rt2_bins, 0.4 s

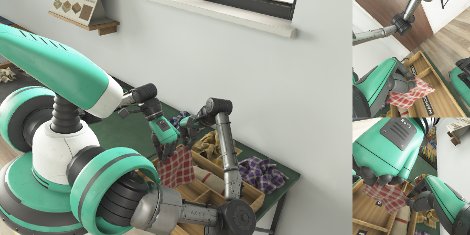R 447 -52 228, 1 0 -100, 5 100 0, 0, tips 15 37 125, 17 51 125, 7 45 63, -10 43 56, -22 42 51. L 329 -52 229, 0 0 -100, 0 100 0, 0, tips 15 -39 125, 16 -54 126, 6 -45 63, -10 -43 56, -22 -42 51. Base. Camera -243 -641 888, 62 59 -52, 70 -71 5

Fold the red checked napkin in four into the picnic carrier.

0 128 103 136 128 128 128 255 128 128 128 128 128 128 128 128 128 128 128 128 128 128 128 129 102 136 128 128 128 255 128 128 128 128 128 128 128 128 128 128 128 128 128 128 128 128 128 128
